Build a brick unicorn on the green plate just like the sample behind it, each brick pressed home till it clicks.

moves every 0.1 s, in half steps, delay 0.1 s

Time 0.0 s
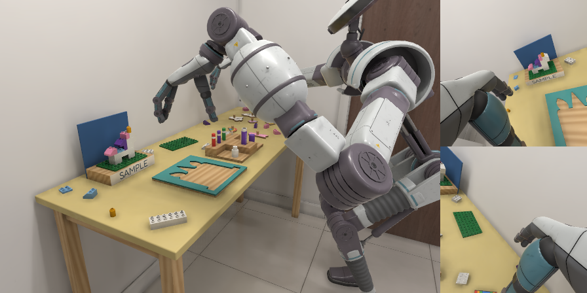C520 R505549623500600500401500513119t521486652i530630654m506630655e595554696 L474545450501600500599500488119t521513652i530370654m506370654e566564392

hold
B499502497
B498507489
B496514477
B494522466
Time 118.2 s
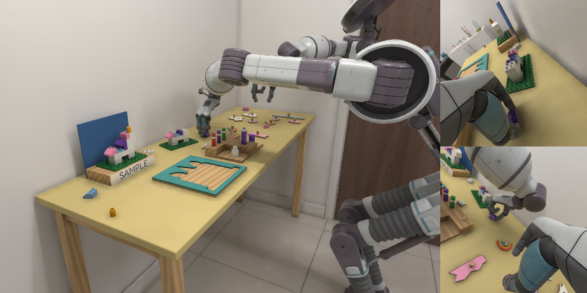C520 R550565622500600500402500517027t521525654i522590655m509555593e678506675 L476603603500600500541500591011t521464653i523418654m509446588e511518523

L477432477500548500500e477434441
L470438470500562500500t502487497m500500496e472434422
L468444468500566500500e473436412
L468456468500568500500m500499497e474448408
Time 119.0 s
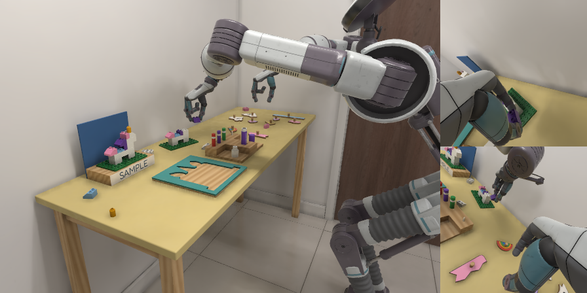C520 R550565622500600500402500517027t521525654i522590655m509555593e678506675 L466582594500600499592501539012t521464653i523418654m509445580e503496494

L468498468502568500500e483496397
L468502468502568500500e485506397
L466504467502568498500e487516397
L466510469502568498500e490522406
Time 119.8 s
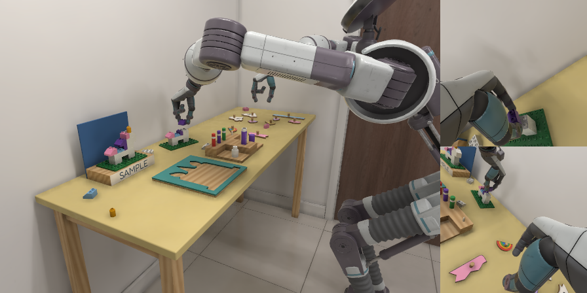C520 R550565622500600500402500517027t521525654i522590655m509555593e678506675 L453582581499600499585500448012t521464653i523418654m509445579e499499457

L482528486502530498500
L493522495502516498500
hold
L500500500
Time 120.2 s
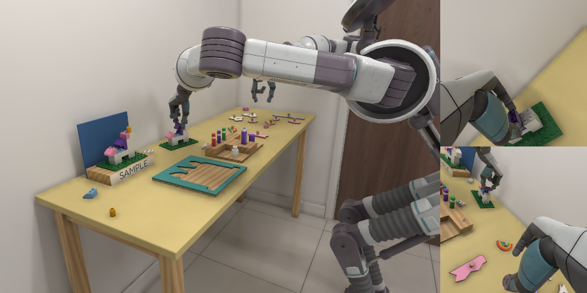C520 R550565622500600500402500517027t521525654i522590655m509555593e678506675 L449586578500600500570500428012t521464653i523418654m509445579e498504451

hold
hold
L498506500500496500500
L498508500
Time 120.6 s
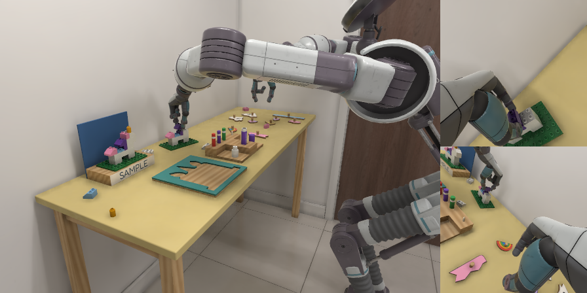C520 R550565622500600500402500517027t521525654i522590655m509555593e677506675 L449586578500600500569500428012t521464653i523418654m509445579e498504451

L498510500500496500500
L498506500
L498506500
hold
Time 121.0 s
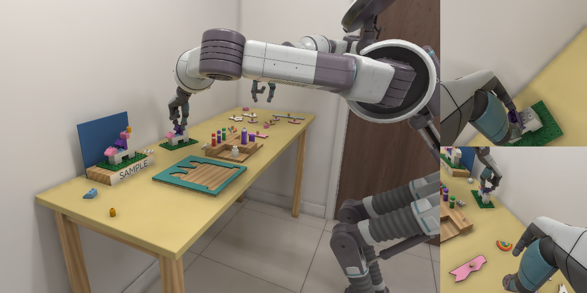C520 R550565622500600500402500517027t521525654i522590655m509555593e677506675 L449588577500600500571500430012t521464653i523418654m509445579e498505451

hold
L500500500
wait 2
L500506500t503479494i503520494m500500501
L500512500t504472491i504526491
L500516500i504527491
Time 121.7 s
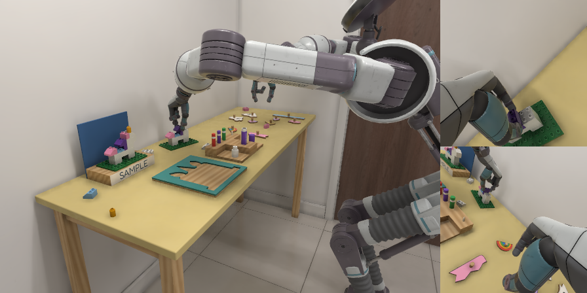C520 R550565622500600500402500517027t521525654i522590655m509555593e677506675 L448588577500600500571500430012t521464653i523418654m509445579e498505451

L500520500
Lm500499499
hold
hold
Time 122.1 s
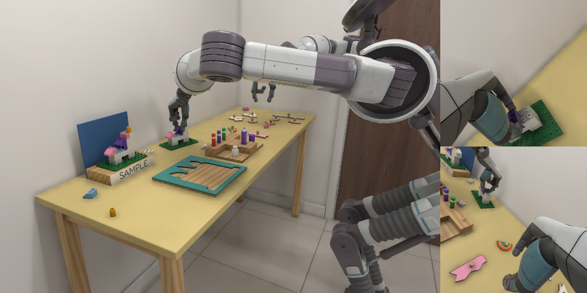C520 R550565622500600500402500517027t521525654i522590655m509555593e677506675 L448589577499600501571501430012t521463653i523418654m509444579e498506451

L498508500t502486496i502514496e499496504
L498504500t500499500i500500501m500501501e501492506
L500502502t500501500i500499500e502492502
L500502500
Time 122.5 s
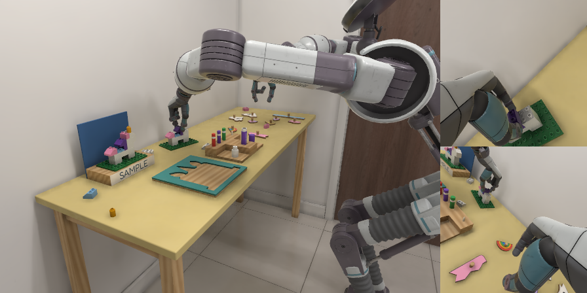C520 R550565622500600500402500517027t521525654i522590655m509555593e677506675 L448589578500600500571500430014t521465653i523417655m509444579e498505452

L500500500t500500499i500500499
L498494500i500499500
L500472500t500505500i499496500
L499450496500494500500t500511500i499491500m500501506
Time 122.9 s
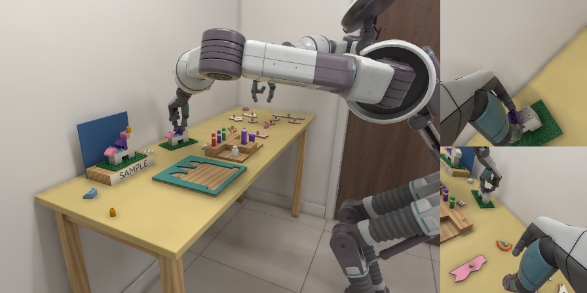C520 R550565622500600500402500517027t521525654i522590655m509555593e677506675 L448589578500600500571500430016t521466652i523415654m509445579e498504452

L490448485502474498500t500510501m500500507
L479466473507452495500t500505500i499497500m500500507e505478493
L474484466509438493500t500501500m500500507e504480497
L472492466509434495500i500501500m500501506
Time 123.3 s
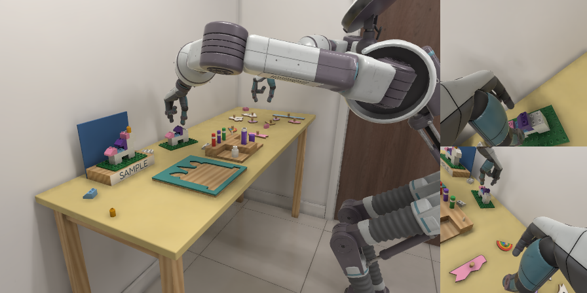C520 R550565622500600500402500517027t521525654i522590655m509555593e677506675 L446580574502600503585500447029t521476653i522408654m509445587e499501450

L474494464508432497500m500500504
L474494464508432499500e501492508
L474496464508434499500e500492514
L476496467508434501500m500500501e500494518
